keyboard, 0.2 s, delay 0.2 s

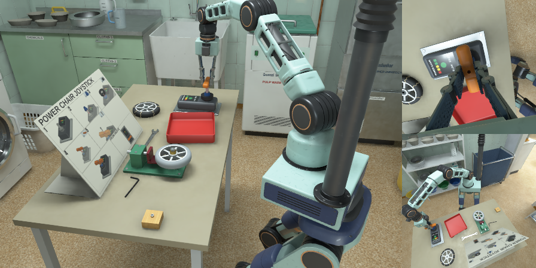R 18 570 1393, -2 100 0, 98 2 -18, 24. Base. Camera 712, -1 52 85, 100 2 0

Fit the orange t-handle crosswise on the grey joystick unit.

> f4 q1 x9
